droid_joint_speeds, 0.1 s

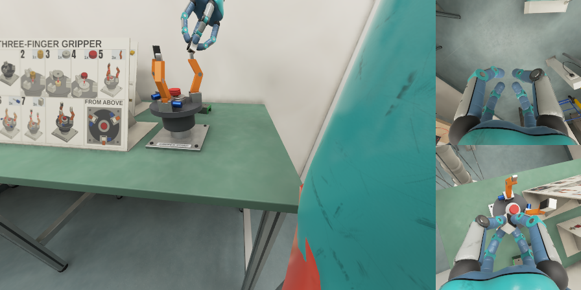R joints 60 87 -50 85 -47 86 -135, 448 -397 255, 1 63 -78, 86 -41 -32, 14, tips 0 -14 123, 14 0 123, 0 14 123, -13 0 122. L joints 65 75 -43 99 -87 108 -98, 449 395 240, -1 4 -100, -73 -68 -2, 23, tips 0 18 123, 18 0 123, 0 -18 123, -18 0 123. Torso joints 495. Base. Head -53 33. Camera 130 -71 239, 50 -67 -55, -80 -60 0

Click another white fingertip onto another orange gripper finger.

[0.21, 0.00, -0.07, 0.29, -0.42, -0.04, 0.33, 1.00, 0.000, 0.000, 0.000, 0.000, 0.000, 0.000, 0.000, 0.000, 0.000, 0.000, 0.000, 0.000, -0.01, 0.01, 0.00, 0.00, 0.00, 0.00, -0.01, 0.82, 0.000, 0.000, 0.000, 0.000, 0.000, 0.000, 0.000, 0.000, 0.000, 0.000, 0.000, 0.000, 0.000, 0.000, 0.000, 0.00, 0.00, 0.00]
